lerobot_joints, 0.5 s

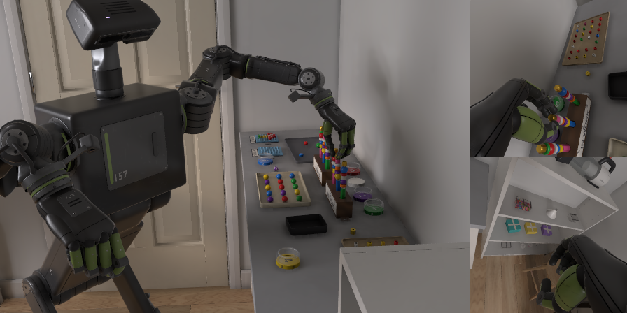R joints 80 80 -55 132 81 -82 43, 389 -285 239, 0 1 -100, 99 16 1, 13, tips 17 27 106, 18 67 107, 7 44 74, -10 40 66, -21 39 60. L joints 70 129 -79 110 117 -48 -29, 241 572 163, 0 1 -100, -100 4 0, 10, tips 15 -34 124, 24 -58 125, 6 -60 126, -10 -40 66, -21 -39 59. Torso joints 374. Base. Camera 1014 -620 660, -66 67 -34, 72 69 -4
{"right_j1.pos": 80.1, "right_j2.pos": 80.2, "right_j3.pos": -55.3, "right_j4.pos": 132.0, "right_j5.pos": 80.6, "right_j6.pos": -81.8, "right_j7.pos": 42.6, "right_grip.pos": 13, "right_thumb_x.pos": 17.2, "right_thumb_y.pos": 27.2, "right_thumb_z.pos": 106.5, "right_index_x.pos": 17.5, "right_index_y.pos": 66.6, "right_index_z.pos": 107.5, "right_middle_x.pos": 6.6, "right_middle_y.pos": 43.7, "right_middle_z.pos": 74.1, "right_ring_x.pos": -9.6, "right_ring_y.pos": 40.0, "right_ring_z.pos": 65.9, "right_little_x.pos": -21.4, "right_little_y.pos": 38.5, "right_little_z.pos": 59.9, "left_j1.pos": 70.1, "left_j2.pos": 128.5, "left_j3.pos": -78.8, "left_j4.pos": 109.5, "left_j5.pos": 116.6, "left_j6.pos": -47.7, "left_j7.pos": -28.6, "left_grip.pos": 11, "left_thumb_x.pos": 15.1, "left_thumb_y.pos": -33.9, "left_thumb_z.pos": 124.1, "left_index_x.pos": 23.6, "left_index_y.pos": -58.2, "left_index_z.pos": 125.4, "left_middle_x.pos": 6.4, "left_middle_y.pos": -59.8, "left_middle_z.pos": 126.1, "left_ring_x.pos": -9.6, "left_ring_y.pos": -40.1, "left_ring_z.pos": 65.7, "left_little_x.pos": -21.4, "left_little_y.pos": -39.3, "left_little_z.pos": 59.3, "t1.pos": 373.8, "forward.pos": 0.0, "left.pos": 0.0, "turn_left.pos": 0.0}

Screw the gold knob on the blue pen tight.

{"right_j1.pos": 80.1, "right_j2.pos": 80.2, "right_j3.pos": -55.3, "right_j4.pos": 132.0, "right_j5.pos": 80.6, "right_j6.pos": -81.8, "right_j7.pos": 42.6, "right_grip.pos": 14, "right_thumb_x.pos": 17.1, "right_thumb_y.pos": 26.6, "right_thumb_z.pos": 106.4, "right_index_x.pos": 17.5, "right_index_y.pos": 66.6, "right_index_z.pos": 107.4, "right_middle_x.pos": 6.6, "right_middle_y.pos": 43.8, "right_middle_z.pos": 73.6, "right_ring_x.pos": -9.6, "right_ring_y.pos": 40.6, "right_ring_z.pos": 65.4, "right_little_x.pos": -21.3, "right_little_y.pos": 38.6, "right_little_z.pos": 59.9, "left_j1.pos": 73.5, "left_j2.pos": 126.4, "left_j3.pos": -79.8, "left_j4.pos": 106.1, "left_j5.pos": 120.2, "left_j6.pos": -53.3, "left_j7.pos": -38.8, "left_grip.pos": 0, "left_thumb_x.pos": 15.5, "left_thumb_y.pos": -41.2, "left_thumb_z.pos": 122.4, "left_index_x.pos": 23.1, "left_index_y.pos": -53.0, "left_index_z.pos": 124.4, "left_middle_x.pos": 6.4, "left_middle_y.pos": -57.5, "left_middle_z.pos": 123.7, "left_ring_x.pos": -9.6, "left_ring_y.pos": -40.2, "left_ring_z.pos": 65.6, "left_little_x.pos": -21.3, "left_little_y.pos": -39.3, "left_little_z.pos": 58.3, "t1.pos": 373.8, "forward.pos": -0.1, "left.pos": 0.1, "turn_left.pos": 0.0}
